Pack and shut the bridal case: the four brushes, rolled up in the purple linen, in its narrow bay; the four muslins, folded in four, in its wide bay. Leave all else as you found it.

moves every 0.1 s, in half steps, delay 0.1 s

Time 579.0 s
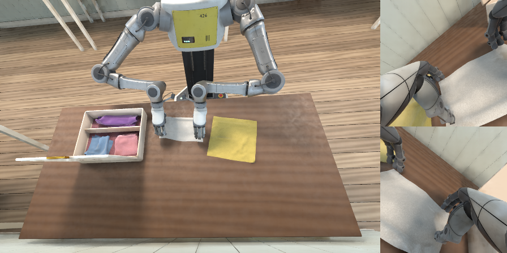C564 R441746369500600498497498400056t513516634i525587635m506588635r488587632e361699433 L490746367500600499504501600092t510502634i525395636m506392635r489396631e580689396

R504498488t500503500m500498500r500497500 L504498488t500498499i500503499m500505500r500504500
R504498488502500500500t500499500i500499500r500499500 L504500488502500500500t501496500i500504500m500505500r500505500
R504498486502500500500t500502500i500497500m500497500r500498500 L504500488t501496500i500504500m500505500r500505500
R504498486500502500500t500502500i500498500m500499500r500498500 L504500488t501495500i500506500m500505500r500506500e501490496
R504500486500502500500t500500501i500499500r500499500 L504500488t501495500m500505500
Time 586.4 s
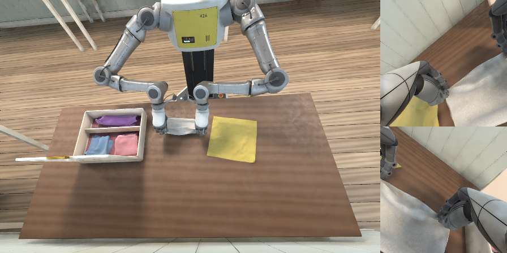C564 R443741365500600501493501400000t518549632i525558635m506560635r489554631e364699428 L492742363500600501503499600000t518452632i525438635m506439634r489443631e582687396

Rt501514494 Lt501488495
Rt501514494m500493497 Lt501488495
Rt501514494 Lt501488495
Rt501514494 Lt501488495
Rt501514494 Lt501488495
Rt501514494 Lt501488495
R500502502t501514494 Lt501488495
Rt501514494 Lt501488495
Rt501514494 Lt501488495
Rt501514494 Lt501488495
Rt501514494 Lt501488495
Rt501514494 Lt501488495
Rt501514494 Lt501488495
Rt501514494 Lt501488495
Rt501514494 Lt501488495
Rt501514494 Lt501488495
Rt501514494 Lt501488495
R500496502t501514494 L500498502t501488495
R500492502t501514494 L500492502t501488495
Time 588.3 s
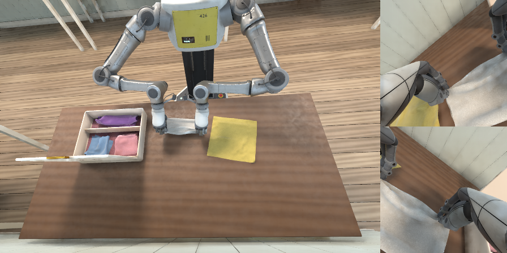C564 R443741365500600501493501400000t518549632i525558635m507560635r489554631e364699428 L492741363500600501503499600000t518452632i525438635m506439634r489443631e582686396

R500482500500498502500t501514494 L502482502t501488495
R500470500t501514494 L502472502t501488495
R502458498500498500500t501514494e492470485 L500462500t501488495
R500450498500496500500t501514494 L498452500t501488495
R501446494t501514494 L501448496t501488495
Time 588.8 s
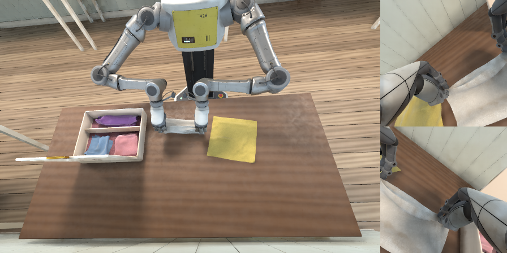C564 R443732364500600501495501400000t518549632i525558635m507560635r489554631e363693425 L492733363500600501503499600000t518452632i525438635m506439634r489443631e582682394

R501446492500496500500t501514494 L501448494500498500500t501488495e498464488
R500444488t501514494 L499446490t501488495
R500444484502498500500t501514494 L498446488500498498500t501488495
R501446482502498500500t501514494 L500448486500498498500t501488495
R501448482500496500500t501514494 L500448484500498500500t501488495
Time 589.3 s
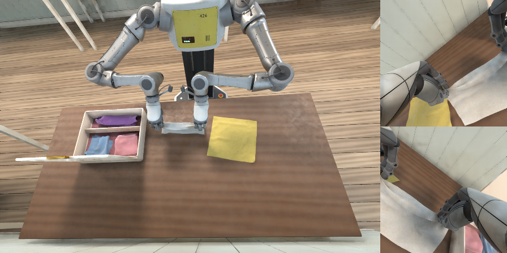C564 R443717361500600501498501400000t518549632i525558635m507560635r489554631e363684419 L492719360500600501502499600000t518452632i525438635m506439634r489443631e581672391

R501448480t501514494 L501450482500498500500t501488495
R500448474t501514494 L499452478498498500500t501488495e495464491
R500452470500498500500t501514494 L500456472t501488495e493462491
R501456466t501514494 L501458466500498500500t501488495
R501460462498498500500t501514494 L501462462t501488495
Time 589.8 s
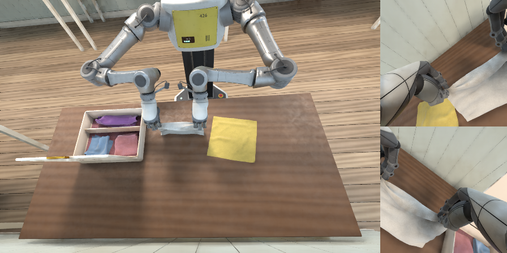C564 R442703353500600502500502400000t518549632i525558635m507560635r489554631e364676414 L491705353500600501500499600000t518452632i525438635m506439634r489443631e579663389

R502462458t501514494 L502466460500498500500t501488495
R502468456t501514494e515474478 L502470458t501488495
R500470454500498500500t501514494 L500472456498498500500t501488495
R501474452t501514494 L500476454t501488495
R501478450t501514494 L501480452t501488495
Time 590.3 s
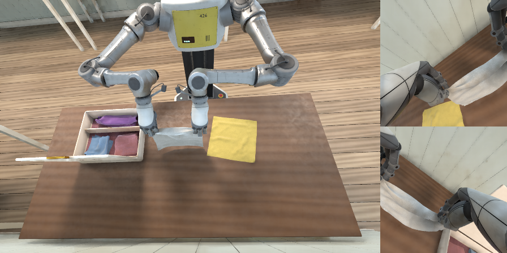C564 R443694341500600502502502400000t518549632i525558635m507560635r489554631e369669408 L491696340501600501498499600000t518452632i525438635m506439634r489443631e576657387

R502482446t501514494 L503486450t501488495
R502488446t501514494 L503490450t501488495
R503494448t501514494 L503494450t501488495
R503498450t501514494 L503498450t501488495
R502500454t501514494 L502502456t501488495e484494496
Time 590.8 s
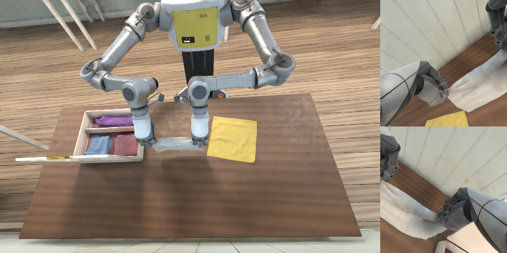C564 R443690325500600502502502400000t518549632i525558635m507560635r489554631e376667401 L492693326501600502498498600000t518452632i525438635m506439634r489443631e572655386

R501500462t501514494 L501502466t501488495e484496496
R501500476t501514494 L501500476t501488495e492496499
R502500488t501514494 L502500486t501488495e496498499
R501502496t501514494 Lt501488495
Rt501514494 Lt501488495
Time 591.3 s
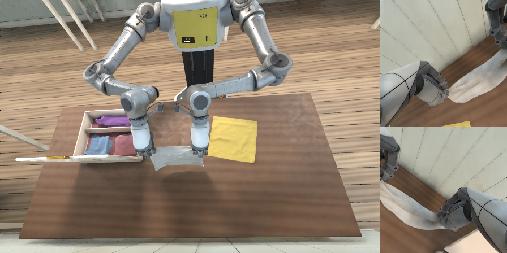C564 R443690317500600502502502400000t518549632i525558635m507560635r489554631e379667399 L492693318501600501498499600000t518452632i525438635m506439634r489443631e570654385

R502500502t501514494 Lt501488495
R502500502t501514494 Lt501488495
Rt501514494 Lt501488495
Rt501514494 Lt501488495
Rt501514494 Lt501488495
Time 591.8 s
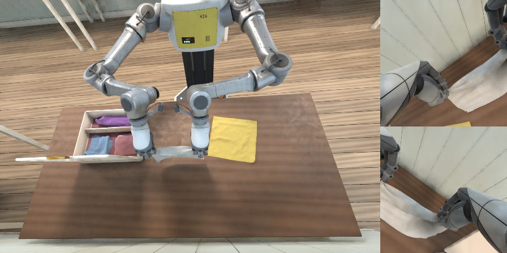C564 R443690317500600501502501400000t518549632i525558635m507560635r489554631e379667399 L492693318501600501498499600000t518452632i525438635m506439634r489443631e570654385

Rt501514494 Lt501488495
Rt501514494 Lt501488495
Rt501514494 Lt501488495
Rt501514494 Lt501488495
Rt501514494 Lt501488495
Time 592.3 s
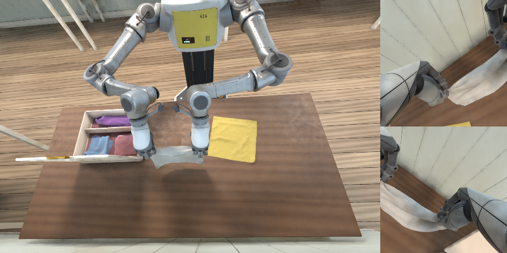C564 R443690317500600501502501400000t518549632i525558635m507560635r489554631e379667399 L492693318501600501498499600000t518452632i525438635m506439634r489443631e570654385

Rt501514494 Lt501488495
Rt501514494 Lt501488495
Rt501514494 Lt501488495
Rt501514494 Lt501488495
Rt501514494 Lt501488495
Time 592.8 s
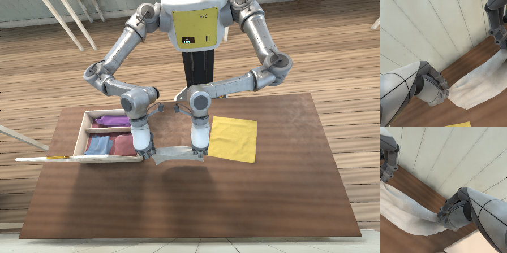C564 R443690317500600501502501400000t518549632i525558635m507560635r489554631e379667399 L492693318501600501498499600000t518452632i525438635m506439634r489443631e570654385

Rt501514494 Lt501488495
Rt501514494 Lt501488495
Rt501514494 Lt501488495
Rt501514494 Lt501488495
Rt501514494 Lt501488495
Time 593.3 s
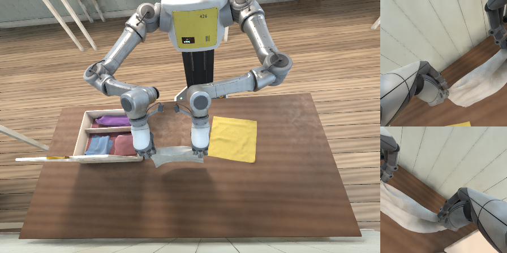C564 R443690317500600501502501400000t518549632i525558635m507560635r489554631e379667399 L492693318501600501498499600000t518452632i525438635m506439634r489443631e570654385

Rt501514494 Lt501488495
Rt501514494 Lt501488495
Rt501514494 Lt501488495
Rt501514494 Lt501488495
R500504502t501514494 L502504502t501488495
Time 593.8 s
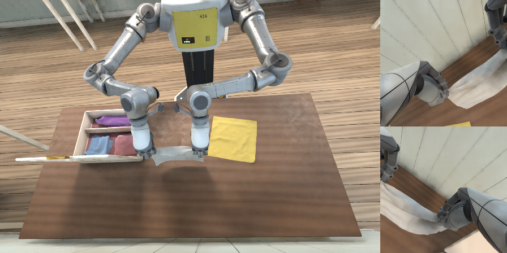C564 R443690317500600501502501400000t518549632i525558635m507560635r489554631e379667399 L492693318501600501498499600000t518452632i525438635m506439634r489443631e570654385

R499510504t501514494 L502510502t501488495
R499518506t501514494 L499518504500498502500t501488495
R501522508t501514494 L499522508t501488495
R500526514t501514494 L500526514t501488495
R501528522498498500500t501514494 L501528522t501488495
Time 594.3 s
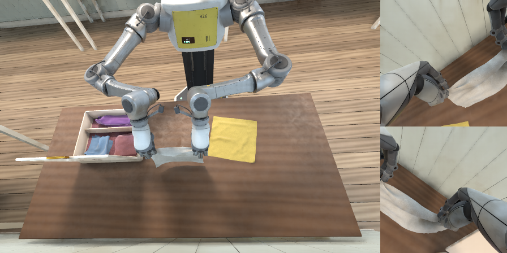C564 R443694318500600501502501400000t518549632i525558635m507560635r489554631e378670400 L492697319500600501497499600000t518452632i525438635m506439634r489443631e571657386

R500526530t501514494 L502526531t501488495
R499520536500500500500t501514494e481508518 L499522534t501488495
R501518538t501514494 L499520536t501488495
R501518538t501514494 L501518536t501488495
R499520536t501514494 L501518536t501488495
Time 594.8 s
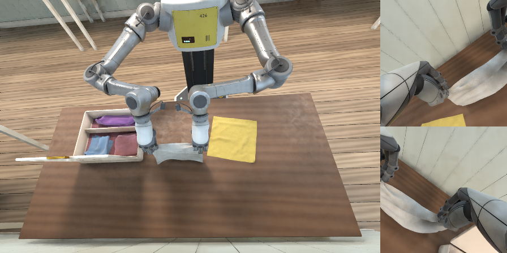C564 R443700327500600500502500400000t518549632i525558635m507560635r489554631e373673405 L491704327500600500497500600000t518452632i525438635m506439634r489443631e574662387

R499520536500500500500t501514494 L499520536t501488495
R501520536t501514494 L499522536500500500500t501488495
R499522534500500500500t501514494 L499522536t501488495
R499524534t501514494 L499524534t501488495
R499526534500500500500t501514494 L500526532498500500500t501488495
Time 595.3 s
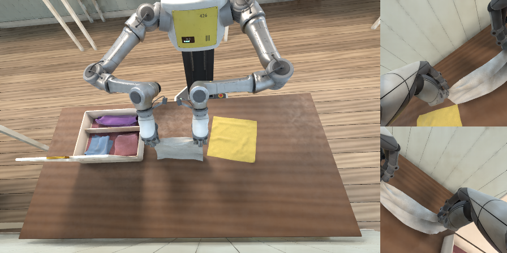C564 R442705335500600500502500400000t518549632i525558635m507560635r489554631e370677409 L491709336500600500497500600000t518452632i525438635m506439634r489443631e576666388

R501526535498500500500t501514494 L500524532t501488495
R502526533t501514494 L500526532t501488495e509514505
R500526532t501514494 L500526532t501488495e507514505
R500526532500500500500t501514494 L500526532498500500500t501488495e505516505
R500526532498500500500t501514494 L500526530t501488495
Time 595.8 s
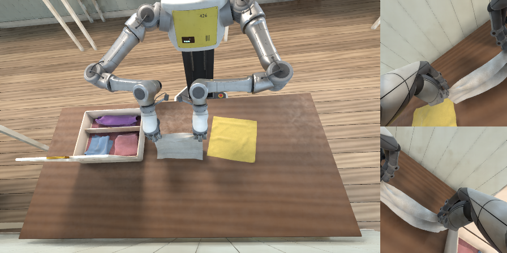C564 R442713344500600498502498400000t518549632i525558635m507560635r489554631e366683416 L491716345500600499497501600000t518452632i525438635m506439634r489443631e578671390

R500528532t501514494 L500528530t501488495
R500530530t501514494 L500528530t501488495
R500528528498500502500t501514494e492512517 L500530530498500500500t501488495
R500528530t501514494 L500530530t501488495
R500530530498500500500t501514494 L500528530498500500500t501488495
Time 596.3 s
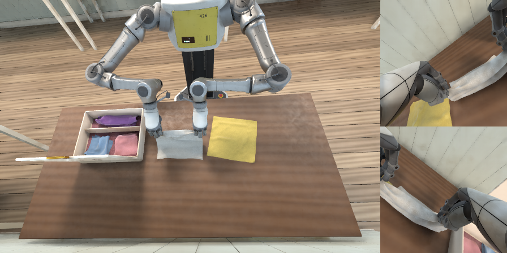C564 R442720352500600497502497400000t518549632i525558635m507560635r489554631e363686420 L491723352500600497497503600000t518452632i525438635m506439634r489443631e579676391

R500532528t501514494 L500530528498500500500t501488495
R500530528498500500500t501514494 L498530528t501488495
R502530529t501514494 L500532528498500500500t501488495
R500532528498500500500t501514494 L502532527t501488495
R500530528t501514494 L501530524498500500500t501488495
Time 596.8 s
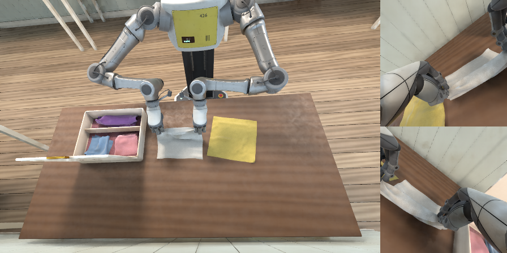C564 R442729360500600495502495400000t518549632i525558635m507560635r489554631e361693427 L490732360500600495497505600000t518452632i525438635m506439634r489443631e579684394

R500528526498500500500t501514494 L499528524498500502500t501488495e499516506
R501526522t501514494 L499524522t501488495
R502520516t501514494 L499520518498500500500t501488495
R500512512t501514494 L500514512t501488495
R499508508498500502500t501514494 L501508506t501488495
